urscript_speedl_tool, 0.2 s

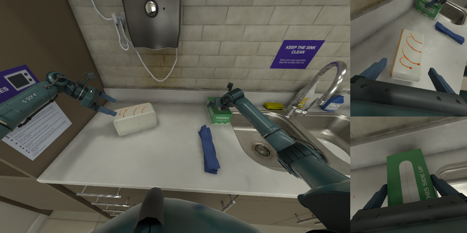R 271 421 603, 2 73 69, 100 -1 -1, 110. L -302 330 468, 65 71 27, 38 0 -92, 110. Base. Head -9 40. Camera 495, 0 64 77, 100 0 0

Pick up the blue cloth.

speedl(in_tool([0.049, 0.000, -0.051, 0.00, 0.00, 0.00]), a=5) # right
rq_move(1) # right
speedl(in_tool([-0.002, 0.000, -0.001, 0.00, 0.00, 0.00]), a=5) # left
rq_move(0) # left
set_base([0.000, 0.000, 0.00])
set_head([0.00, 0.00])
